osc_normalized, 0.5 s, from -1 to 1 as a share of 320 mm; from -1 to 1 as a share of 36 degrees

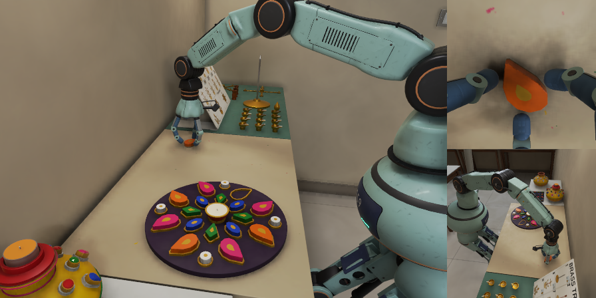R 552 -324 782, 0 0 -100, 23 97 1, 48, tips 0 -32 147, 28 16 147, -28 16 146. Base. Camera 330 641 1209, 10 -90 -43, -99 -12 3

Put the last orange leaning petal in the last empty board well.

[0.000, 0.000, -0.008, 0.000, 0.000, 0.000, 0.69, 0.000, 0.031, -0.001, -0.023, -0.011, -0.001, 0.023, -0.012, 0.000, 0.000, 0.000, 0.000]
